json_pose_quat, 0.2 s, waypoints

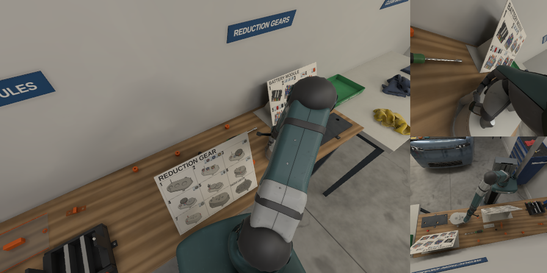R 507 -371 73, 2 -1 -100, 75 -66 2, 2, tips 19 34 106, 18 58 108, 7 43 71. Base. Head -17 50. Camera 14 150 853, 62 -19 -76, -29 -96 0
{"arm": {"position": [0.507, -0.371, 0.073], "rotation": [0.010, 0.911, 0.412, 0.006], "gripper": 0.002, "thumb": [0.019, 0.034, 0.106], "index": [0.018, 0.058, 0.108], "middle": [0.007, 0.043, 0.071]}, "base": [0.000, 0.000, 0.000], "head": [-0.298, 0.870]}

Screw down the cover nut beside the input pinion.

{"arm": {"position": [0.507, -0.372, 0.073], "rotation": [0.011, 0.911, 0.411, 0.006], "gripper": 0.004, "thumb": [0.012, 0.033, 0.106], "index": [0.024, 0.058, 0.108], "middle": [0.007, 0.043, 0.070]}}
